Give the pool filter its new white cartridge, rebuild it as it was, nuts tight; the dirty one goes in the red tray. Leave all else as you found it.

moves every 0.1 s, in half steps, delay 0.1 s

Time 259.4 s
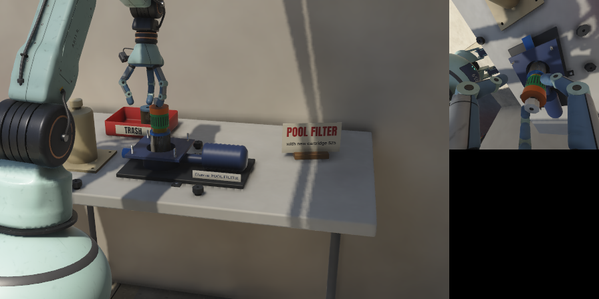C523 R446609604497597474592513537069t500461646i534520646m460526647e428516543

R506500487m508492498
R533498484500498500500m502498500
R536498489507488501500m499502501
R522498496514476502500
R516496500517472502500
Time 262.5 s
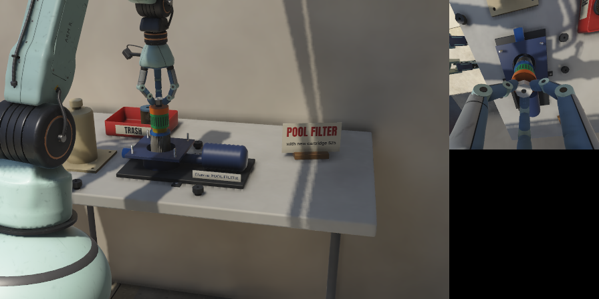C523 R456608602500600499582500557021t500481645i516510644m485510646e428508530

R499498502500566500500t500519490i480488488m524484484
R499498502501568498500t500521488i477486485m526482480
R499498502501566498500t500522487i476485484m528482479
R499498502500568500500
R499498502500568500500i477485484m528481479
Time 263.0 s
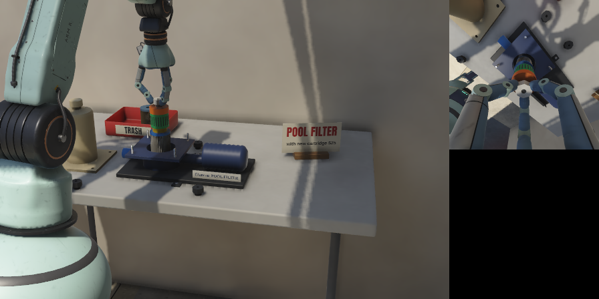C523 R455608602500600500600500502021t500481645i515510644m485510646e428508529

R499498502500566500500
R499498502500566500500
R500498503500568500500
R500498503500568500500
R500498503501562498500
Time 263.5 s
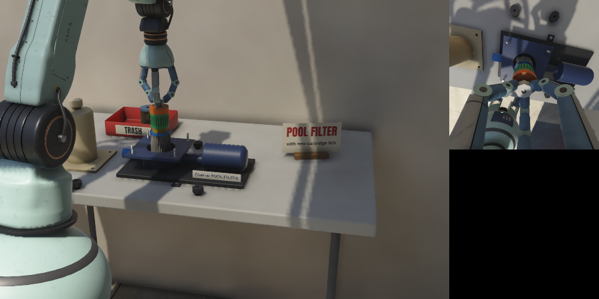C523 R455608602500600499586500448021t500481645i516510644m485510646e428508530

R500498503501538498500t500522488m526479479
hold
R500498503500504500500
hold
Ri475487483m525478479
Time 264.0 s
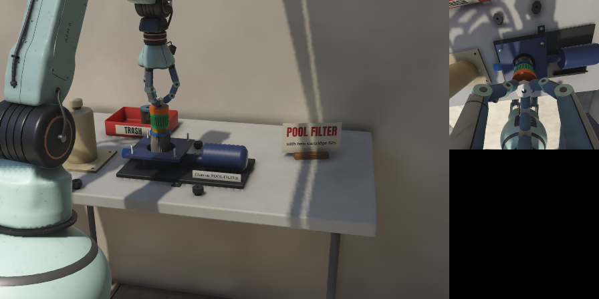C523 R455608602500600500562500421021t500481645i517509644m486511646e428508529

hold
R502498504500510500500
R503498503500520500500m524477479
R502498501500524500500
R500498503501526498500
